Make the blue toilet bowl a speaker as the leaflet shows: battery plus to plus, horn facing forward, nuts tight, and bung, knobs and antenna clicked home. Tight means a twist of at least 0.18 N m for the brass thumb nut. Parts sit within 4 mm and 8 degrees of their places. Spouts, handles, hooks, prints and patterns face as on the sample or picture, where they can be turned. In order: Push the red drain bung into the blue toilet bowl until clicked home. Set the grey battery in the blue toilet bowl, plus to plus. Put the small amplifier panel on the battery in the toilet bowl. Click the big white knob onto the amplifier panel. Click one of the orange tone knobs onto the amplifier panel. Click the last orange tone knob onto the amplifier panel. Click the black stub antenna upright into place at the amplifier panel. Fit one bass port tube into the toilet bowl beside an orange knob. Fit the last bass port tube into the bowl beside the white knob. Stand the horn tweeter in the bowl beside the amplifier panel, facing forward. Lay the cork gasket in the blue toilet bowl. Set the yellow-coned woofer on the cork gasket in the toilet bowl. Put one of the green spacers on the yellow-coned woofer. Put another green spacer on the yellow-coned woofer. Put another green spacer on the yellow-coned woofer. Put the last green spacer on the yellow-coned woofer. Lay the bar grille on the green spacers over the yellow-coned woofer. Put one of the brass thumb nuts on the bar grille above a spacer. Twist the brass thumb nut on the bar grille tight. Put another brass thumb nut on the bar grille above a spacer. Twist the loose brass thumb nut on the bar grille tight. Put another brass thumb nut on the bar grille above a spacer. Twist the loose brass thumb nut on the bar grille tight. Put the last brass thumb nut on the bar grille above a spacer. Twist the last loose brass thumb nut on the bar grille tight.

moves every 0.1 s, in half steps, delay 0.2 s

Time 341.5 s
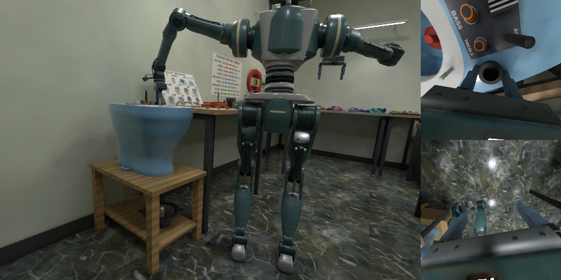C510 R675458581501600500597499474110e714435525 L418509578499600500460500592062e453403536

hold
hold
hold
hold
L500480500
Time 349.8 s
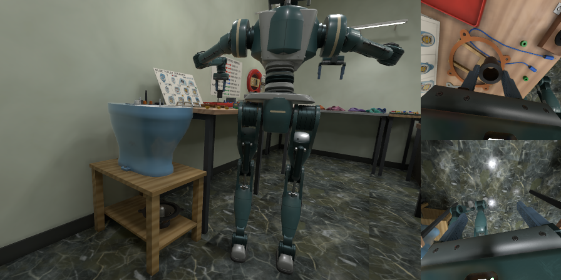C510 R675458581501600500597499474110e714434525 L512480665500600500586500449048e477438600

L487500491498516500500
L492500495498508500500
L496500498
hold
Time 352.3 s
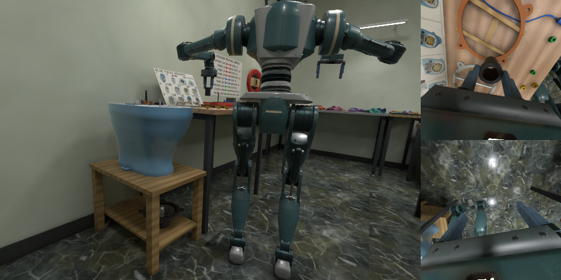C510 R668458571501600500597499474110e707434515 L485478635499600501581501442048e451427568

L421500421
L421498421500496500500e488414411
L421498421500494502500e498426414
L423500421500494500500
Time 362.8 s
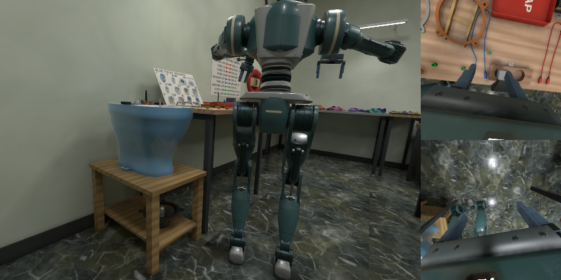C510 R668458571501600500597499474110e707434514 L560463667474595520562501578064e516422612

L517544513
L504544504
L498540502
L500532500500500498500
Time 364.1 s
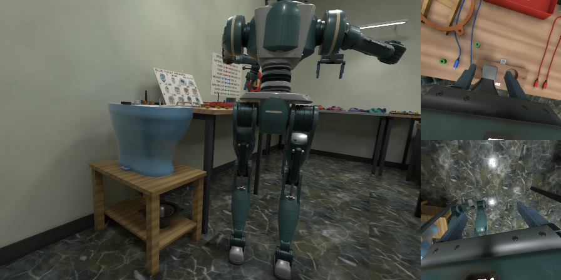C510 R668458571501600500597499474110e707434515 L565478671474594519559500581064e524429611

L500554500
L502548500
L500538500
L500528500
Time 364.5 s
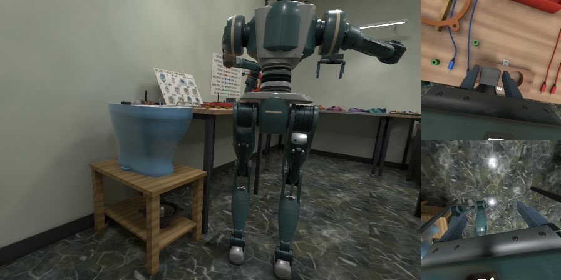C510 R668458571501600500597499474110e707434515 L565489671473594519559500581051e525434610

L500516500
hold
hold
L500500500500502500473
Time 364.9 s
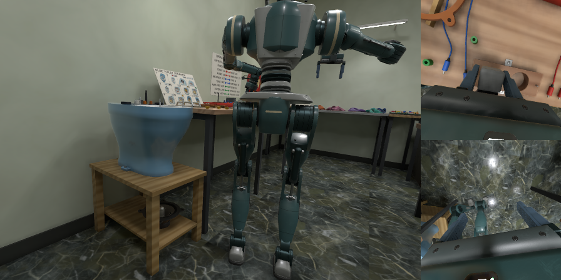C510 R668458571501600500597499474110e707434515 L565494672474594520559500581051e526436610

hold
L498500500
hold
hold
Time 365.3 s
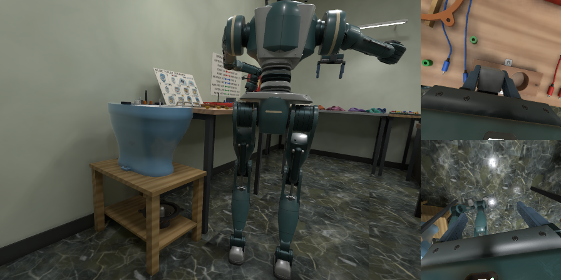C510 R668458571501600500597499474110e707434515 L565494672474594520560500580041e525436610

hold
L500482500
L500462500e496476506
L502446500
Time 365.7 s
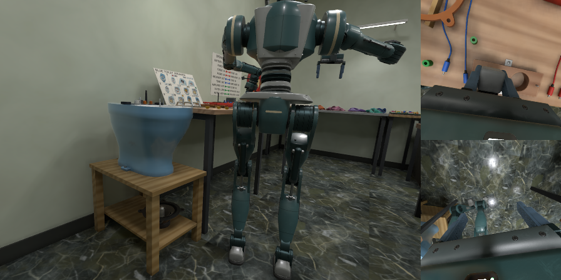C510 R668458571501600500597499474110e707434515 L565493672474594520560500580041e525436610

L498438498
L490424495
L477414490
L455416479498498500500
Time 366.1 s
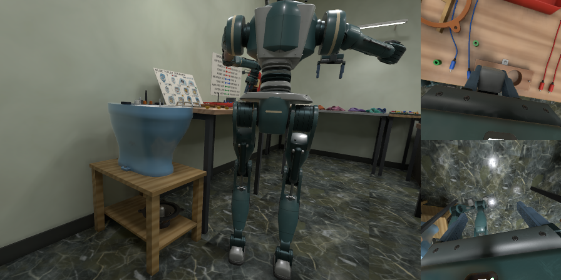C510 R668458571501600500597499474110e707434515 L564477671474594520560500580041e522429611

L432428469e418470495
L414448460e403480488
L405466456e391478477
L401482453e392478469
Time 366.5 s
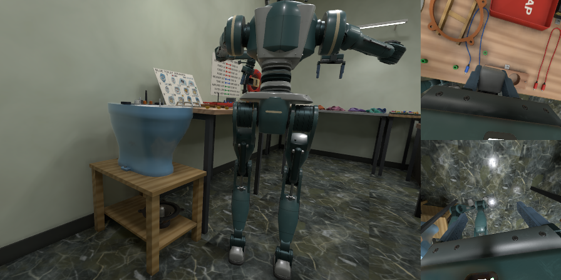C510 R668458571501600500597499474110e707435515 L551464665474595520559500580041e506423610

L397492451e394492459
L397500451e401500453
L397502453
L399502451
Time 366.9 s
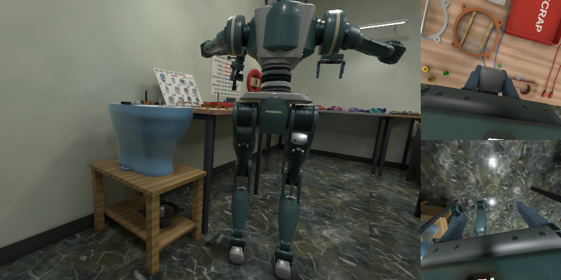C510 R668458571501600500597499474110e707434514 L530461655474595520559500580041e483421602

L399500451
L397502451
L397500453
L399500453500500500500
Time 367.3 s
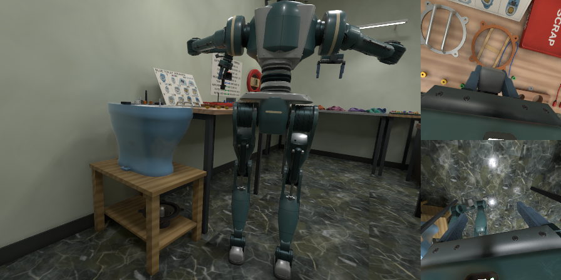C510 R668458571501600500597499474110e707435515 L508461644474595519559500581041e465421588

L401500453
L401500451
L399500451
L399500453
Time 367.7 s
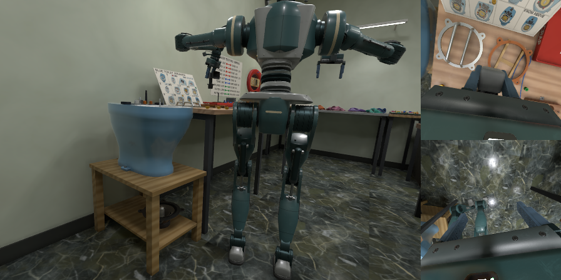C510 R668458571501600500597499474110e707435515 L486461634474595520559500580041e451420568

L399500453
L399498453
L401498453
L399500451
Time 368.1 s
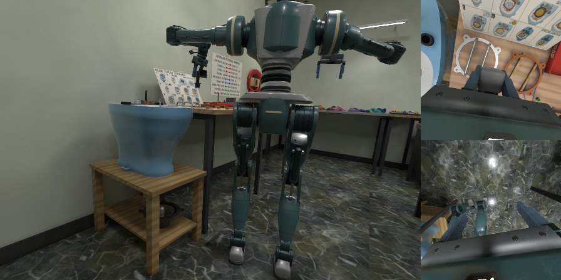C510 R668458571501600500597499474110e707435515 L464461624474595520559500580041e444417547

L399500451
L399500453e502496432
L401500453e504502436
L401500453e506502444
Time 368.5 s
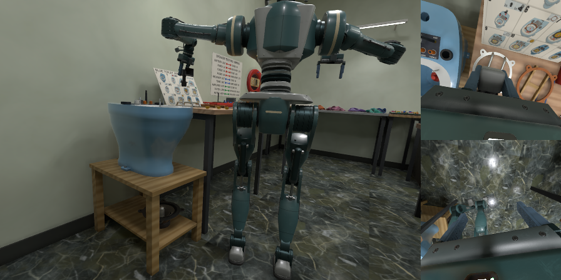C510 R668458571501600500597499474110e707435515 L439462612474595520559500580041e444415529

L399500451e507500454
L399500451
L399498453
L401498453
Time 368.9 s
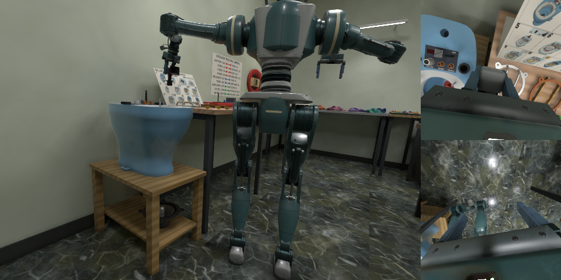C510 R668458571501600500597499474110e707434514 L420462603474595520559500581041e445415519

L399500451
L399502451
L399504451
L401512453e497514510
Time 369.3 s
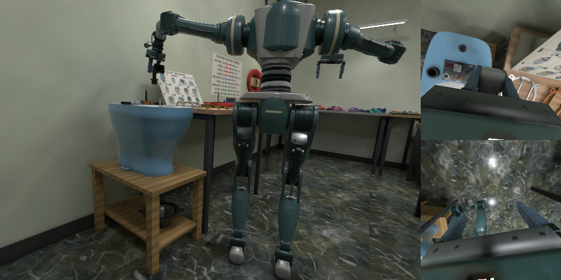C510 R668458571501600500597499474110e707434515 L398462592474595520559500581041e446415515

L405522456
L412542460
L424558467
L449568479
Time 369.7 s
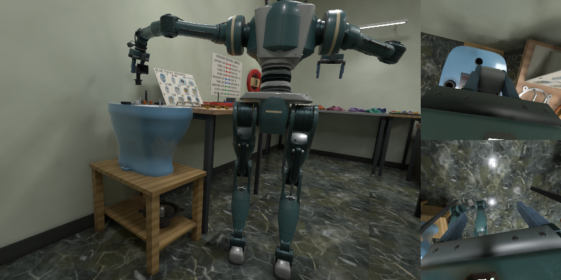C510 R668458571501600500597499474110e707434515 L378467582474595520559499581041e445418519

L475568490
L492556497
L500544500
L500536500
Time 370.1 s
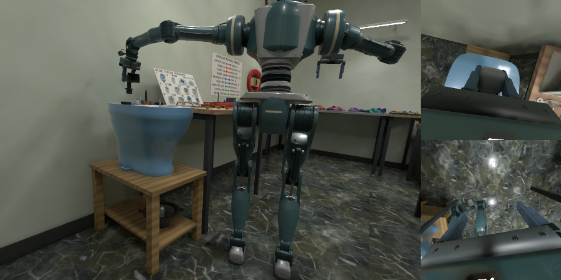C510 R668458571501600500597499474110e707434515 L370481579474594520559500581041e444423524

L500530502
L500518502
hold
hold
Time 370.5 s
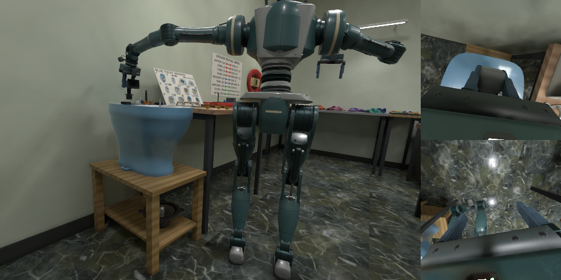C510 R668458571501600500597499474110e707434515 L370488579473594520559500581041e444425525

hold
hold
L502514500500498500500
L504528500502498500500
L504530500
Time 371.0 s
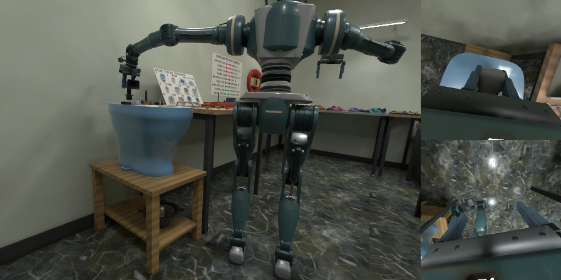C510 R668458571501600500597499474110e707434515 L370489579473594519559500581041e444425525

L502526498
L500526500
L500528502
L500526500
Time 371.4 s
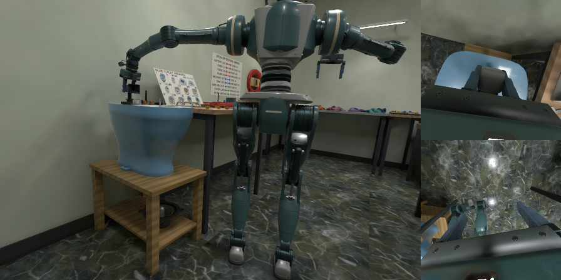C510 R668458571501600500597499474110e707434515 L371496579473594520558499581041e444427525

L500520500
L500510500
hold
L500500500
